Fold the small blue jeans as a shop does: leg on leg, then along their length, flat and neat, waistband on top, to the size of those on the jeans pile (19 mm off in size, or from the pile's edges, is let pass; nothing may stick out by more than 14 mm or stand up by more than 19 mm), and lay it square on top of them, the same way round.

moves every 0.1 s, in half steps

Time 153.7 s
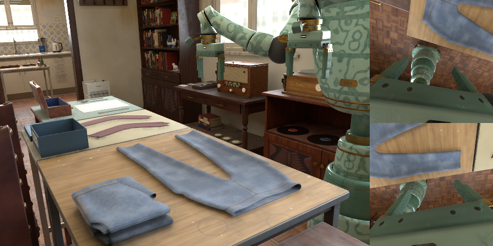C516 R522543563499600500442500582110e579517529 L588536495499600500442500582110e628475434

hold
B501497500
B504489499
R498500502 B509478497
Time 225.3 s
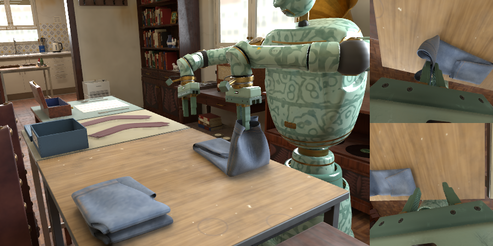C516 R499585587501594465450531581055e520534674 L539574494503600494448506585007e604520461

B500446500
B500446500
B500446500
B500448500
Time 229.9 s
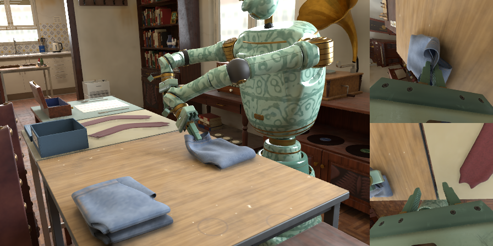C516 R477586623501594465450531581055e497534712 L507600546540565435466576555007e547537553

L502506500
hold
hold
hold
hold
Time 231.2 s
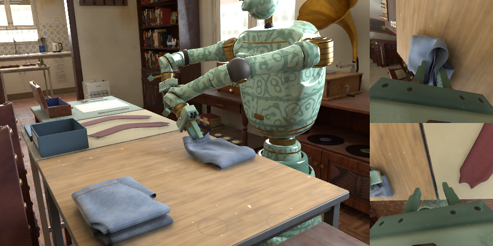C516 R477586623501594465450531581055e497534712 L508599545539565435466576555026e547536551

L492498517508500505500
L488500521511500505500
L488500521511500507500
L488498521509500507500
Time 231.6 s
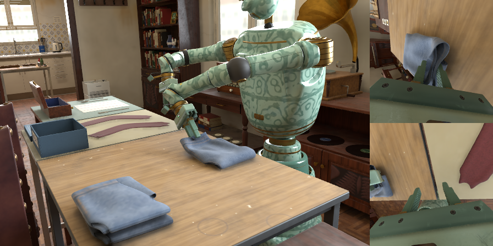C516 R477586623501594465450531581055e497534712 L505599549536571440463570561026e547535552

L490498521509500507500
L490498519511500507500
L490496515511500507500
L492496515513500508500
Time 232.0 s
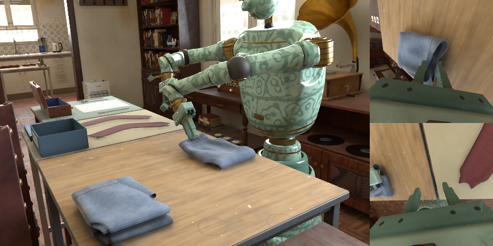C516 R477585623501594465450531581055e497534712 L503599553533578446459563567026e547534551

L492496513511500507500
L492494513511500507500
L492494513511500507500
L495486508513500508500
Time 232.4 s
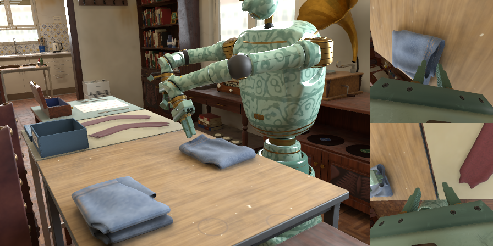C516 R477586623501594465450531581055e497534712 L501598556528584454456554572026e547532548

L502476502517500510500
L504472500519500510500
L502472498517500510500
L502472498517500510500
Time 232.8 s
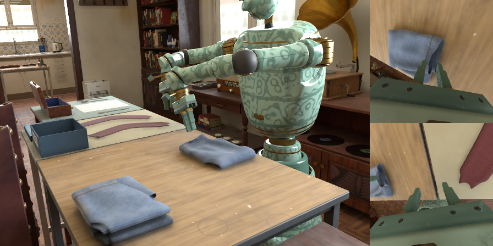C516 R477586623501594465450531581055e497534712 L501592556521591465453541578026e550528537

L502472498515500510500
L502484498509500505500
hold
hold
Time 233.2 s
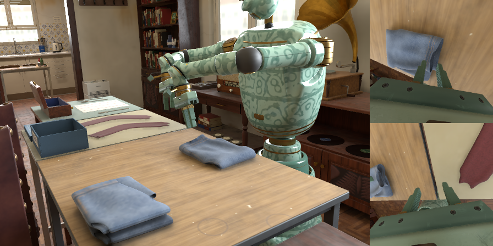C516 R477586623501594465450531581055e497534712 L502589556518594471452534581026e552525532

L500498500
hold
R503498494 L504496496502500502503
R506498487498502500500 L511490489507500507500
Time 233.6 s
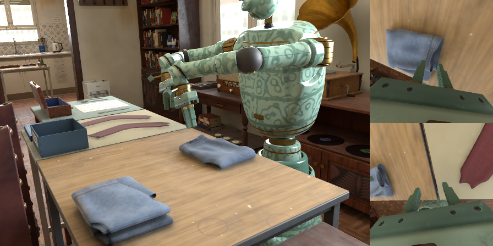C516 R478585622501594465450531581055e497534712 L502589555517595472451533581029e552525531

R509498477496502500497 L518484482511500509500
R509498473494502499500 L523480478513500511500
R510500469494502499500 L525482477515500512504e541504436
R512500467494500499500 L525482473515500514500e548510435
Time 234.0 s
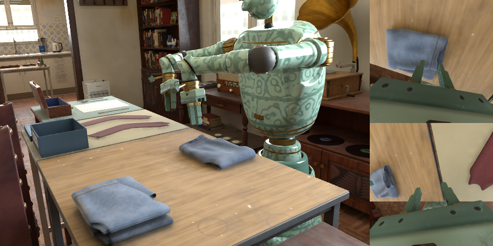C516 R480585615501592461451535580052e495536708 L507585550508598482449519584033e560524518

R514500465494500499500 L528486469515500514500
R514498463494502497500 L530490467517502514500
R515498459494502497500 L532496465517500514505
R517498458492500499500 L532498461516500516500
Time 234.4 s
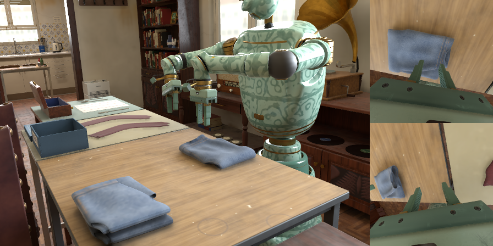C516 R483585607503590457453539579052e492538703 L513583542496600494448503585038e572527504

R519500458492500499500 L535498458516500516500
R519500460492500497500 L535500456516500516500
R519502458490502497500 L535500456514500516505
R521504456490502497500 L537500454514500516500
